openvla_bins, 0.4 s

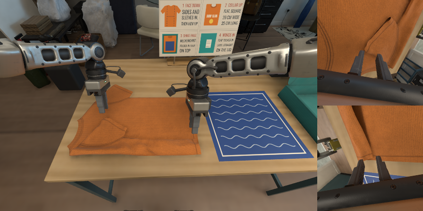R 125 79 504, 1 91 42, -2 -42 91, 28. L -219 10 556, 1 91 41, 3 41 -91, 28. Base. Head 0 50. Camera 1298, 0 -64 -77

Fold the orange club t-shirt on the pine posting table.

127 114 117 170 127 129 72 128 113 117 169 128 128 72 128 128 128 128 128
